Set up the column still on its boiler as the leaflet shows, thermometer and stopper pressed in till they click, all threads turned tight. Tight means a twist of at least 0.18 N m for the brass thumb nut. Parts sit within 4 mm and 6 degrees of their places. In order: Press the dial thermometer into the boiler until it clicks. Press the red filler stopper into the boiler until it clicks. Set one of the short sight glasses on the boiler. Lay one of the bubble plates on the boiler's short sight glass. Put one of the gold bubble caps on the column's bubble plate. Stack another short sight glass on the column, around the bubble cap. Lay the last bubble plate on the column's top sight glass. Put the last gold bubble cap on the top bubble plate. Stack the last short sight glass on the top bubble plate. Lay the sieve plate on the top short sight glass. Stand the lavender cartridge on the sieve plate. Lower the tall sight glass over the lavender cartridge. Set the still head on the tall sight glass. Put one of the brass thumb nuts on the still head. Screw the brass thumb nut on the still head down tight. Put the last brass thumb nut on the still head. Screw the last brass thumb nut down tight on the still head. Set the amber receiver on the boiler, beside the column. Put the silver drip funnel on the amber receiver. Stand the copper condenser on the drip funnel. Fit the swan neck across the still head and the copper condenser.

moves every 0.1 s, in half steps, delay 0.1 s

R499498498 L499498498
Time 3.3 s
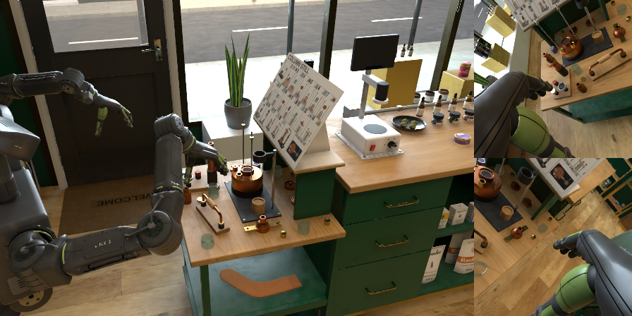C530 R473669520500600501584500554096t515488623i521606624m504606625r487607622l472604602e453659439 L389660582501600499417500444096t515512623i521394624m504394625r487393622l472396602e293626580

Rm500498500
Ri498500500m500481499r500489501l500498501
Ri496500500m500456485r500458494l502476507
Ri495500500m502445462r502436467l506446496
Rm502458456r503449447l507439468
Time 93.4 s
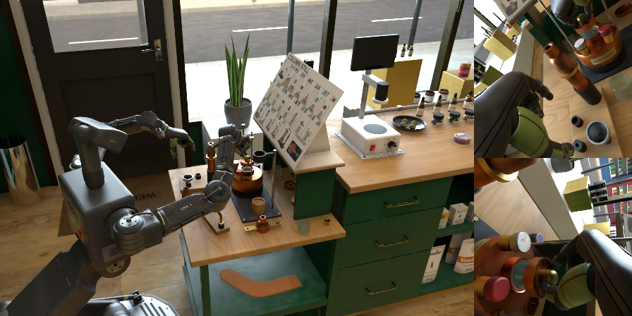C530 R508723639551586504490501600009t518529625i515561626m507545563r490543556l478542551e479706544 L439721646515599507412517457048t515496624i515410626m507456574r490460566l478460559e346707662

hold
hold
Rt500521493
R501496497
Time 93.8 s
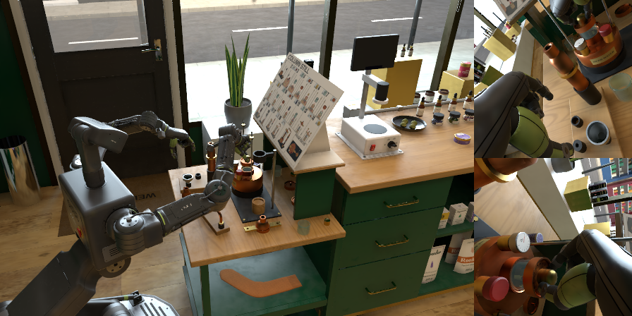C530 R508724639551586504490501600009t518529625i515561626m507545563r490543556l478542551e479706543 L439721646515599507412517457048t515496624i515410626m507456574r490460566l478460559e346707662

hold
Rt500515496i502486496
Rt501504499i501496499
Rt501499500i500501500
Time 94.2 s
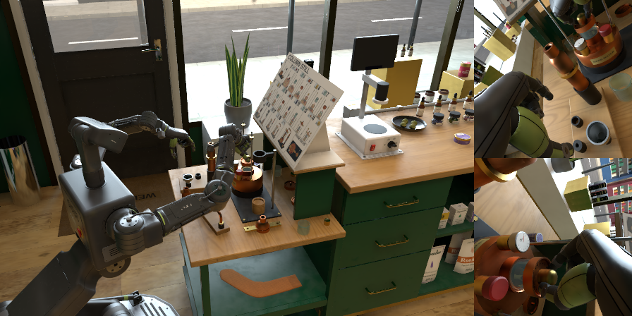C530 R509723639551586504490501600009t517529625i515562626m507545563r490543556l478542551e479706543 L439721646515599507412517457048t515496624i515410626m507456574r490460566l478460559e346707662

Rt501496500i500503500
Rt500495500i500506500m500500501
Rt498491500i499510499m500500502r500499502l500500503
Rt498495500i500507500m500499507r500498506l500498505
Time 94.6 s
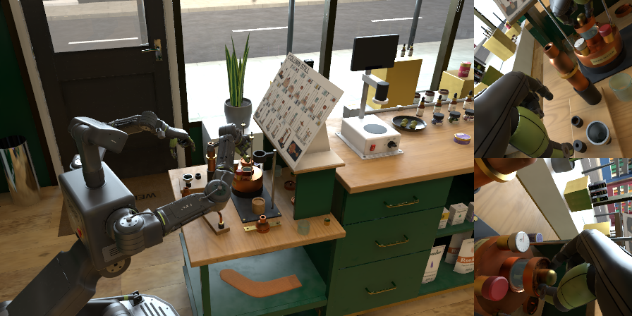C530 R509723639551586504490501600014t518526625i515565626m507545563r490543556l478542551e479706543 L439721646515599507412517457048t515496624i515410626m507456574r490460566l478460559e346707662

Rt498498500i500504500r500498504l500499503
Rt498499500m499500506r500497504l501498505
Rm499500505r500498503
R495498496i500503500m500500502r500499503
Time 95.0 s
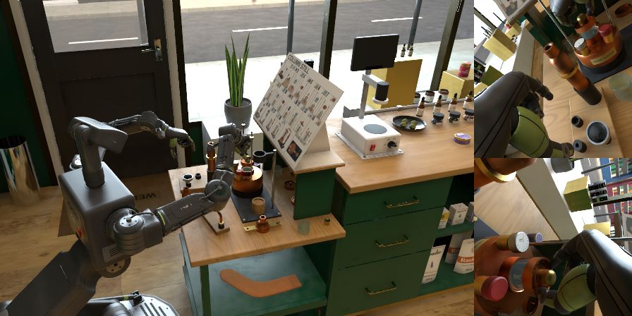C530 R509723639551586504490501600020t515522624i515571626m506544571r490540562l478540557e479706543 L439721646515599507412517457048t515496624i515410626m507456574r490460566l478460559e346707662

R483492489501498497500m500500502r500500502l500500502
R470484479501496494500m500500502r500500502
R457476466503496491500i500499500r500501502
R453478450504496488500
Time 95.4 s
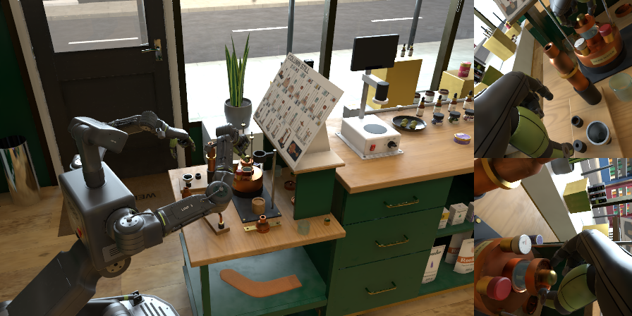C530 R505722637552585506489500599022t514522624i515573626m506544573r490539564l478539559e481707541 L439721646515599507412517457048t515496624i515410626m507456574r490460566l478460559e346707662

R468490425503496486500t501500500
R491506406502496484500t501496500i500504500
R516524396502498484500
R534536402500500486500t500494500i500506500
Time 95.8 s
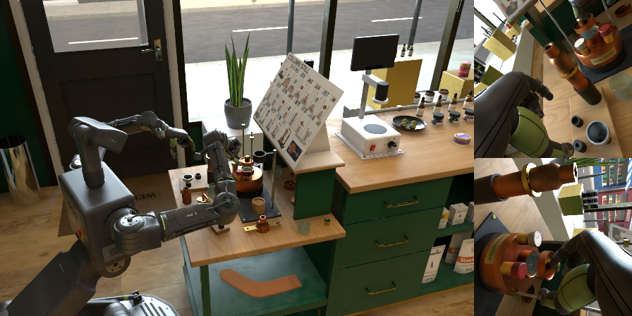C530 R499720620562578510485499599024t515520624i515574626m506544574r490540566l478539560e491714523 L439721646515599507412517457048t515496624i515410626m507456574r490460566l478460559e346707662

R544542407500502488500t500494500i500505500
R550542412500502488500t500494500i500505500e518526403
R554544415500502488500t500494500i500505500
R558544417500502488500t500494500i500505500
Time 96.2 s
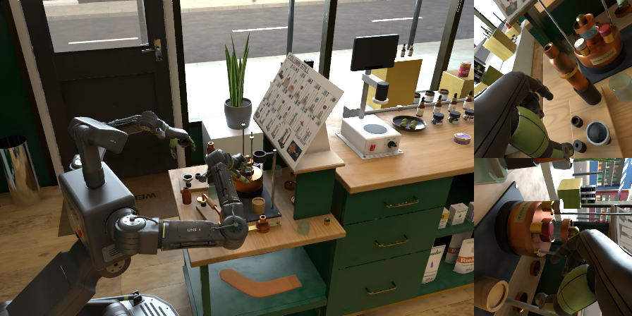C530 R508728603569572510486499599033t515514624i515580626m506544574r490540566l478539560e495719507 L439721646515599507412517457048t515496624i515410626m507456574r490460566l478460559e346707662

R560544420501502490500t500495500i500505500
R563544421501502490500
R567544423500502488500
R569542429500502488500
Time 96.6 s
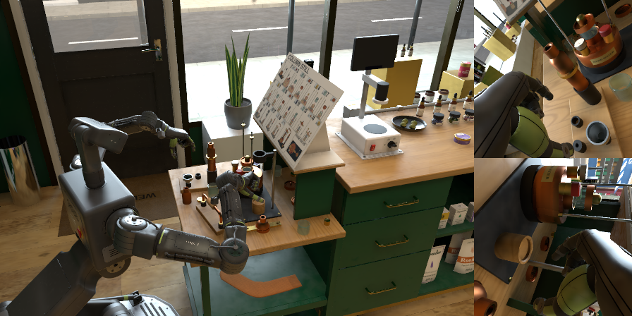C530 R523739584575565509488500599042t515508625i515586626m506544574r490540566l478539560e493725481 L439721646515599507412517457048t515496624i515410626m507456574r490460566l478460559e346707662

R574544438501502490500
R577544445501500490500
R580544455501500490500
R578540466502498492500
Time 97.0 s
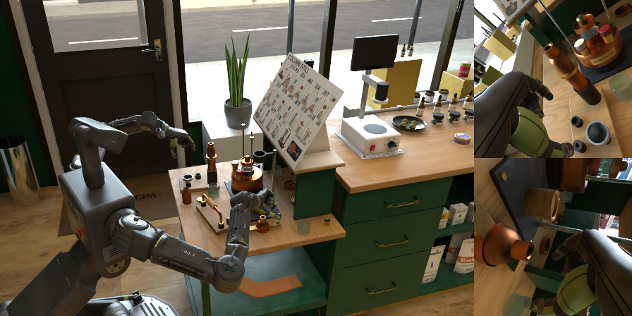C530 R540748571580559509488501599043t515507625i515586626m506544574r490540566l478539560e490728470 L439721646515599507412517457048t515496624i515410626m507456574r490460566l478460559e346707662

R567534478502498492500
R550524489502498492500e500500500
R527510497
R508500497
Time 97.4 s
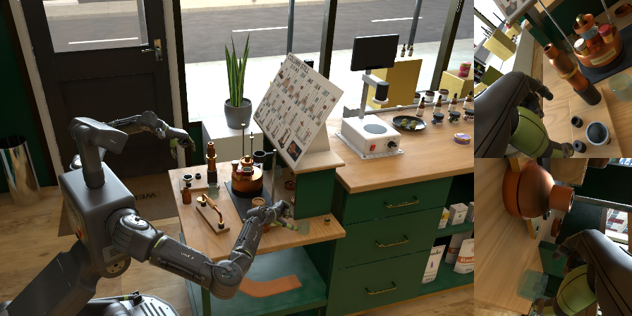C530 R553755567583554510487501599043t515507625i515586626m506544574r490540566l478539560e489728469 L440721646515599507412517457048t515496624i515410626m507456574r490460566l478460559e346707662

hold
hold
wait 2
R498498501
R497498502
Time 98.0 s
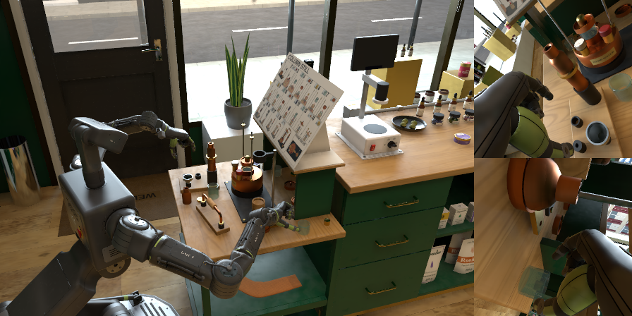C530 R553755567583554510487501599043t515507625i515586626m506544574r490540566l478539560e489728469 L440721646515599507412517457048t515496624i515410626m507456574r490460566l478460559e346707662

hold
hold
R502498499
R519504500502500499500
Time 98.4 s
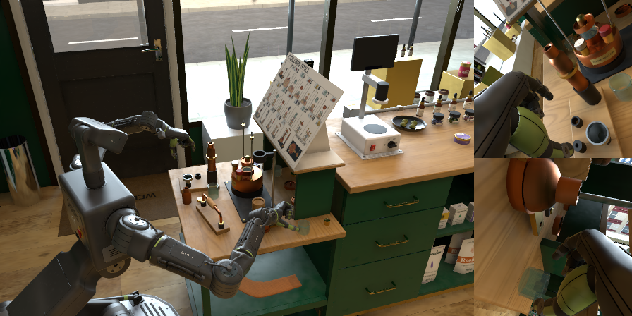C530 R553755567583554510487501599043t515507625i515586626m506544574r490540566l478539560e489728469 L439721646515599507412517457048t515496624i515410626m507456574r490460566l478460559e346707662

R538512499502498496500
R542516502
R536512500501498497500
R519506500501500497500
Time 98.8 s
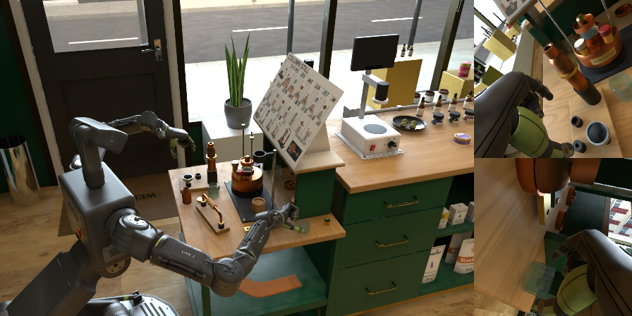C530 R561758568584553512486500599043t515507625i515586626m506544574r490540566l478539560e490728472 L440721646515599507412517457048t515496624i515410626m507456574r490460566l478460559e346707662

R503500498501500497500
hold
R499496498t500505500i500496500
hold
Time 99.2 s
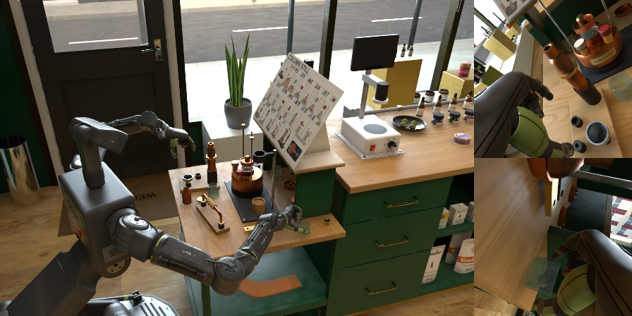C530 R562759568585551512486500599042t515507625i515586626m506544574r490540566l478539560e490729473 L439721646515599507412517457048t515496624i515410626m507456574r490460566l478460559e346707662

Rt500505500i500496500
Rt500504500i500495500
hold
Rt500503500i500495500
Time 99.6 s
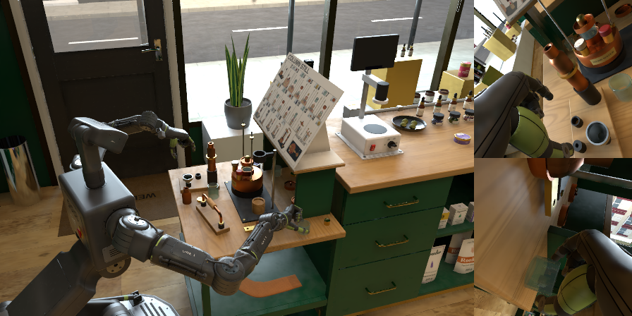C530 R563759568585552512486500599034t515513625i515580626m506544574r490540566l478539560e490729473 L439721646515599507412517457048t515496624i515410626m507456574r490460566l478460559e346707662

Rt500503500i499495500
Rt500503500i499495500
Rt501500500i500499500
Rt501508499i501492499m500500499r500500499l501500499
Rt501516498i502485497m500500497r500500497l501500497
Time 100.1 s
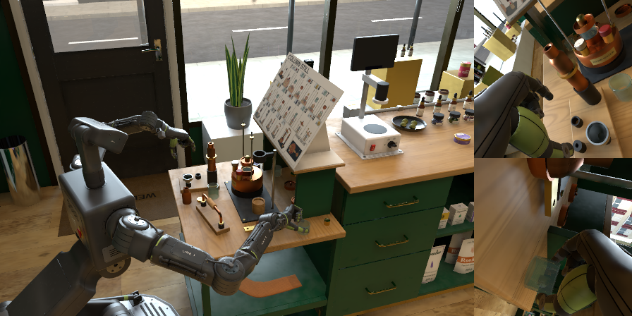C530 R563759568585552512486500599030t515515625i515577626m506544574r490540566l478539560e490729473 L439721646515599507412517457048t515496624i515410626m507456574r490460566l478460559e346707662

Rt501521496i502479495
Rm500500497r500500497
Rt501522496i502479496m500500497r500500497l500500498
Rt501521496m500500497l501500498
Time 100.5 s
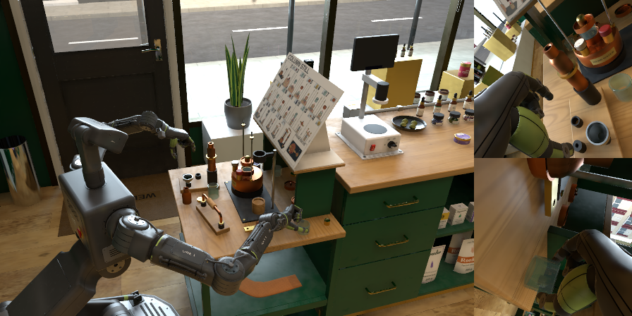C530 R563759568585552512486500599027t515517624i515575625m506544571r490540562l479539557e490729473 L439721646515599507412517457048t515496624i515410626m507456574r490460566l478460559e346707662

Rm500500497r500500497l501501498
Ri503479495m500500497r500500497l500501498
R497494499
R488480503m500500497r500501498l500500498
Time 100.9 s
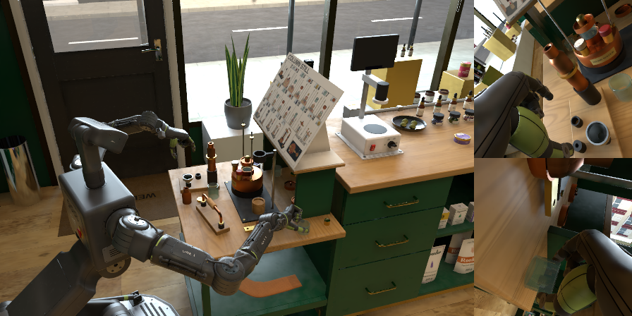C530 R563759568585552512486500599027t515517624i515574626m506544567r491540559l479540554e490729473 L439721646515599507412517457048t515496624i515410626m507456574r490460566l478460559e346707662

R476462506
R450452516500498500500m500500497r499501498l500501498
R431450526
R417448537500498500500
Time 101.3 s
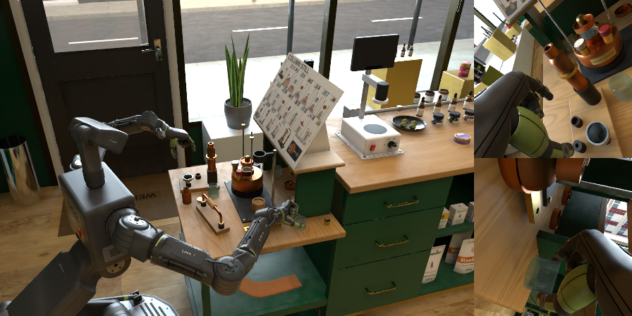C530 R555751570585552513485500599027t515516624i515574625m506544564r490541557l479541552e490727471 L440721646515599507412517457048t515496624i515410626m507456574r490460566l478460559e346707662

R414450544m500501499r500502499l500501499
R416450550
R418454553500498500500
R419452555
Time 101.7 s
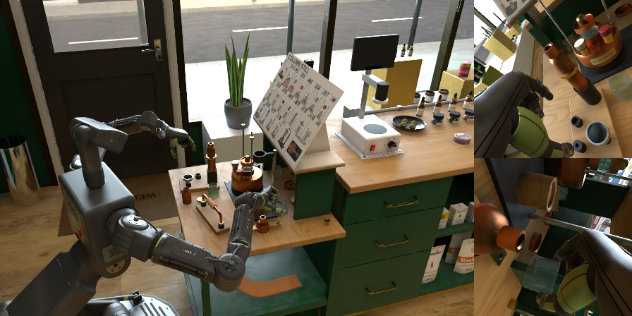C530 R537741580585552513484500599028t515516624i515574625m506545562r490542556l478542551e492727478 L439721646515599507412517457048t515496624i515410626m507456574r490460566l478460559e346707662

R420452557
R422450560e512484573
R425452561
R429450563
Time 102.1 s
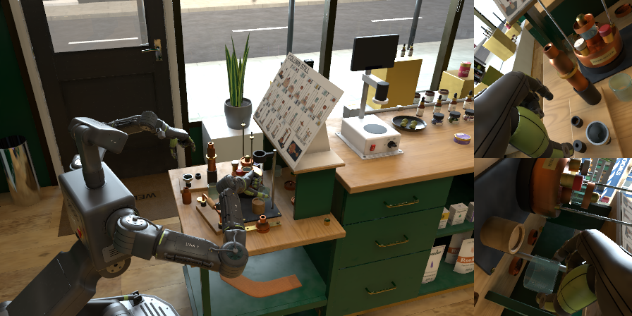C530 R520731593585551514484500599028t515516624i515574625m506545562r490543556l478542551e494725494 L439721646515599507412517457048t515496624i515410626m507456574r490460566l478460559e346707662

R429450567
R433446570
R441448571
R450446578500498500500
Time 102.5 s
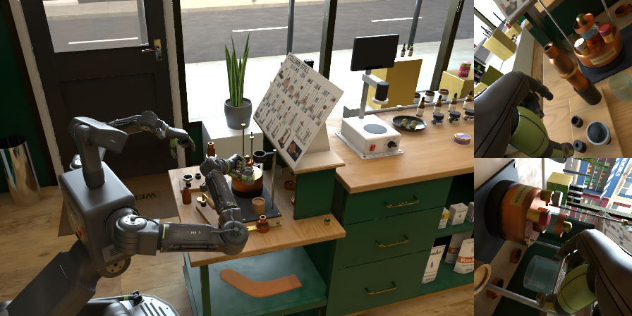C530 R506721608584552514484500599028t515516624i515574625m506545562r490543556l478542551e493719515 L439721646515599507412517457048t515496624i515410626m507456574r490460566l478460559e346707662

R462448582
R486454588
R509466587502498499500
R528482572
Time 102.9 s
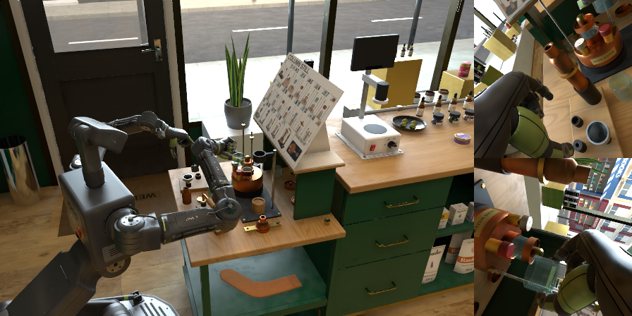C530 R500711627584552514483501599028t515516624i515574625m506545562r490543556l478542551e486712533 L439721646515599507412517457048t515496624i515410626m507456574r490460566l478460559e346707662

R538494554
R536506534502498499500
R525512520
R513510506
